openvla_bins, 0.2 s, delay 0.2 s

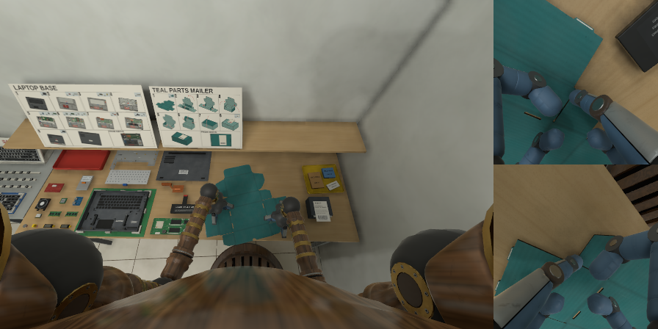R 195 323 1071, 0 50 87, -100 -1 0, 14, tips 0 0 179, 34 0 132, 0 34 132, -34 0 132. L -174 265 1105, -1 49 87, -100 -1 0, 16, tips 0 1 179, 34 0 132, 0 -34 132, -34 0 132. Base. Head 0 60. Camera 1108, 0 -50 -87

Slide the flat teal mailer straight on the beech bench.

126 122 132 128 128 128 19 128 128 128 128 128 128 128 128 128 128 128 128 129 109 139 128 128 128 18 128 127 128 128 128 128 128 128 128 128 128 128 128 128 128 128 128
